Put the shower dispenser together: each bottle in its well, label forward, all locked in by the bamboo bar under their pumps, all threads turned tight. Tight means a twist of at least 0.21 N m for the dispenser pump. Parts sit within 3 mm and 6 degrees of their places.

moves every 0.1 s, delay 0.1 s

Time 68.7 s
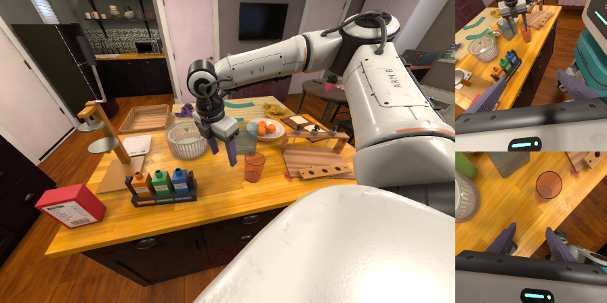C539 R502588346516597516571500429074e569512335 L426549261554566553568503427128e385550166 E458540

R554507504501508499500e550525488
R554507503501508499500e548529484
R553508503500508498500e546537482
R554508504500509498500
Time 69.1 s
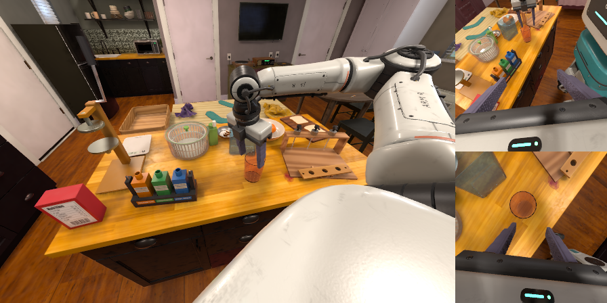C539 R526591347518597515562501422074e591526329 L426549261554566553568503427128e385550166 E458540

R554508505500509498500
R554508506501509498500
R554509506501508498500e531533467
R554510507500508499500e526524465
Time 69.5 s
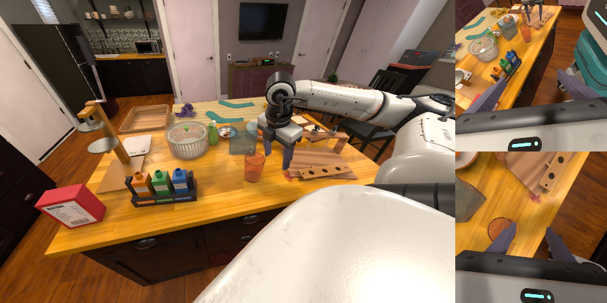C539 R549595349521597513551500414074e607543315 L426549261554566553568503427128e384550166 E458540

R555510508500509498500e525513464
R553511510501509498500e521506466
R552512511501509498500e518497469
R551514513500509499500e515490473
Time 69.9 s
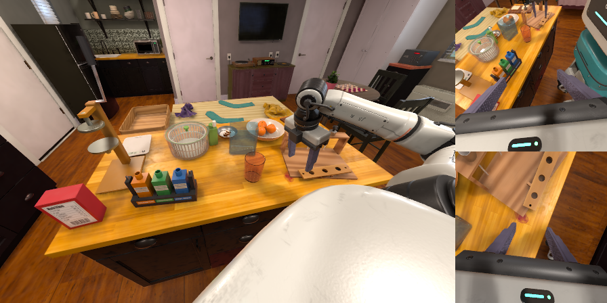C539 R572600353523597510540500408074e616547300 L426549261554566553568503427128e385550166 E458540

R550515515500509499500e511489479
R548517518501509499500
R546520520501509498500
R542524520501508498500
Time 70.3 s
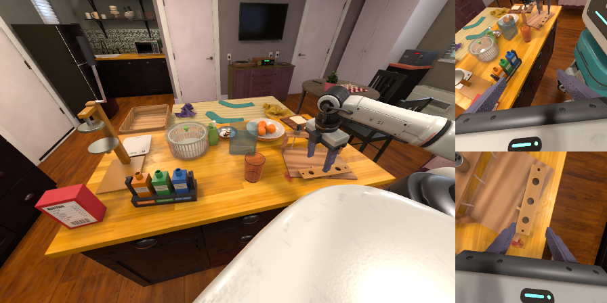C539 R594607360526596507526500404074e620544294 L426549261554566553568503427128e385550166 E458540

R535527517501506499500
R523525511501504500500e499503502
R511519506501502500500
R503510503
